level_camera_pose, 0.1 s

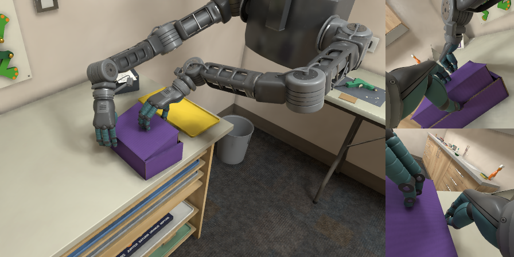R -203 691 792, 9 99 -9, 8 -10 -99, 0, tips 14 42 124, 21 51 126, 4 50 125, -13 51 122. L -85 656 859, -25 95 -19, 75 31 59, 62, tips 15 -9 125, 21 -84 125, 4 -86 125, -12 -80 122. Base. Camera 1577, 5 61 79, 100 -8 0
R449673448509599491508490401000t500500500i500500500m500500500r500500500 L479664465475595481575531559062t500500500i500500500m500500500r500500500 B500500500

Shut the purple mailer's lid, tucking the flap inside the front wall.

Rt501502499i500497499m500499500 L479665465476595482576530558047t500494500i500504500m500505500r500501500
